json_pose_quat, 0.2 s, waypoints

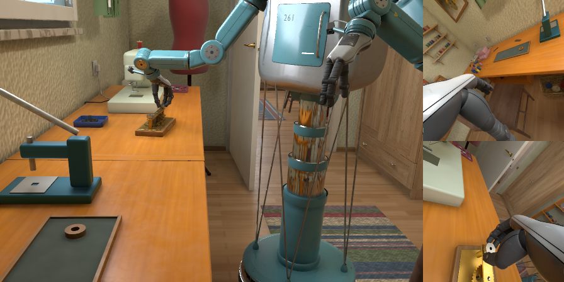R 251 -587 86, 0 -1 -100, -100 -10 0, 19, tips 14 29 124, 24 62 124, 6 63 125. L 407 319 269, 0 0 -100, -98 -19 0, 96, tips 15 12 123, 21 -106 124, 4 -106 125. Base. Camera 1171 758 413, -64 -71 -29, -75 66 2
{"right": {"position": [0.251, -0.587, 0.086], "rotation": [0.002, 0.741, -0.671, 0.004], "gripper": 0.019, "thumb": [0.014, 0.029, 0.124], "index": [0.024, 0.062, 0.124], "middle": [0.006, 0.063, 0.125]}, "left": {"position": [0.407, 0.319, 0.269], "rotation": [0.000, 0.773, -0.634, 0.001], "gripper": 0.096, "thumb": [0.015, 0.012, 0.123], "index": [0.021, -0.106, 0.124], "middle": [0.004, -0.106, 0.125]}, "base": [0.000, 0.000, 0.000]}

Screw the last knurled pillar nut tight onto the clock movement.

{"right": {"position": [0.252, -0.587, 0.086], "rotation": [0.000, 0.603, -0.798, -0.002], "gripper": 0.004, "thumb": [0.016, 0.035, 0.122], "index": [0.024, 0.060, 0.123], "middle": [0.006, 0.061, 0.124]}, "left": {"position": [0.407, 0.318, 0.270]}}
